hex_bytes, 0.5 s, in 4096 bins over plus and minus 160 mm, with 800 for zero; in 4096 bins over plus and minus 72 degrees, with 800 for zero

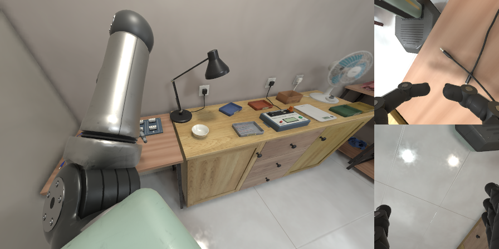R 481 557 -187, 0 100 0, -71 0 71, 126, tips 0 -75 145, 23 74 147, 0 74 147, -23 74 147. L -272 456 442, 15 89 -43, -66 42 63, 15, tips 0 17 129, 23 -103 129, 0 -16 131, -23 -102 129. Base. Head 45 38. Camera 551, 0 62 79, 100 0 0

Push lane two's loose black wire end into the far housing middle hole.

8008008008008008000008008008008008008008008008008008008008E48A696C95488F278E14800800800800800800800800800800800800800800800800800
